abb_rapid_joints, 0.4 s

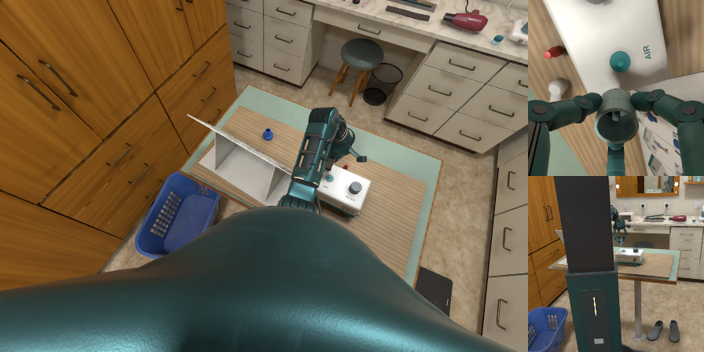R joints 11 27 81 -33 -85 -126, 546 -150 182, 0 0 -100, -36 93 0, 34, tips 0 -25 152, 22 13 152, -22 13 152. Torso joints 813. Base. Head 9 63. Camera 93 9 894, 45 7 -89, 15 -99 0
MoveAbsJ [10.8,27.3,80.6,-33.1,-84.7,-126.0], vmax, fine, tool0;
g_MoveTo 33.7;
Set_thumb [0.0,-24.6,151.5];
Set_index [22.0,12.7,151.7];
Set_middle [-22.0,12.7,151.7];
Set_torso [813.1];
Set_base [0.0,0.0,0.0];
Set_head [8.6,62.9];

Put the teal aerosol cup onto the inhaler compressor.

MoveAbsJ [11.6,26.8,81.6,-34.1,-86.4,-124.0], vmax, fine, tool0;
g_MoveTo 19.2;
Set_thumb [0.0,-10.7,146.2];
Set_index [2.6,2.1,142.3];
Set_middle [-2.6,2.0,142.2];
Set_base [-0.1,0.0,0.0];
